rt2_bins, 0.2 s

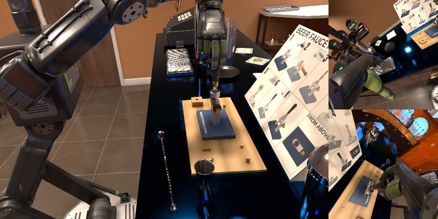R 546 -159 1170, 0 0 -100, -23 -97 0, 18, tips 15 31 124, 23 63 125, 6 64 125, -10 43 55, -22 42 51. L 322 262 1250, 0 0 -100, -100 0 0, 96, tips 15 12 123, 21 -106 124, 4 -106 125, -13 -107 122, -28 -104 102. Base. Camera 329 -750 1406, 8 85 -53, 99 -14 -8

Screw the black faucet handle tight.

0 128 128 128 128 128 123 246 127 127 128 128 128 128 128 128 128 128 128 128 128 128 128 128 128 128 128 128 128 0 128 128 128 128 128 128 128 128 128 128 128 128 128 128 128 128 128 128
